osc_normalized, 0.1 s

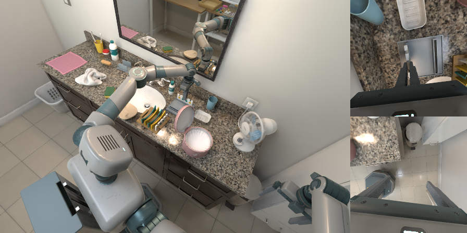R 509 -514 253, 0 0 -100, 0 -100 0, 128. L 780 275 68, 1 -3 -100, -97 -26 0, 7. Base. Camera 62 -258 984, 47 39 -80, 74 -67 10

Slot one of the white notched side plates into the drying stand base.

[0.000, 0.000, 0.000, 0.000, 0.000, 0.000, -1.00, -0.005, -0.003, -0.012, 0.009, -0.003, 0.000, 1.00, 0.000, 0.000, 0.000]
